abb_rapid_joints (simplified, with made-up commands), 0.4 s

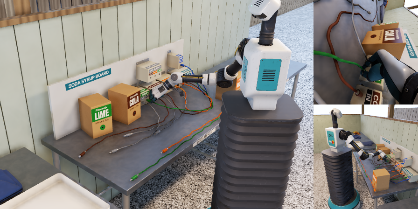R joints 11 39 75 64 -41 -87, 524 -505 60, 51 -39 -77, 62 79 0, 0, tips 17 35 124, 19 53 126, 6 45 63, -10 42 56, -22 42 51. Torso joints 432. Base. Camera 447 1556 1053, 2 -90 -44, -100 -3 1
MoveAbsJ [10.5,39.4,74.7,64.3,-41.1,-87.5], v10, fine, tool0;
g_MoveTo 0.0;
Set_thumb [16.6,35.0,124.4];
Set_index [18.8,53.1,125.9];
Set_middle [6.4,44.7,63.0];
Set_ring [-10.0,42.2,56.0];
Set_little [-21.8,41.8,50.8];
Set_torso [432.5];
Set_base [0.0,0.0,0.0];

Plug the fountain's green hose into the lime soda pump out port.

MoveAbsJ [13.2,38.9,72.2,64.5,-41.9,-89.4], v30, fine, tool0;
Set_thumb [16.9,50.7,118.8];
Set_index [19.3,37.1,119.1];
Set_middle [6.4,44.2,63.6];
Set_ring [-10.5,41.7,56.7];
Set_little [-21.3,41.4,51.6];
Set_base [0.2,-0.2,0.0];
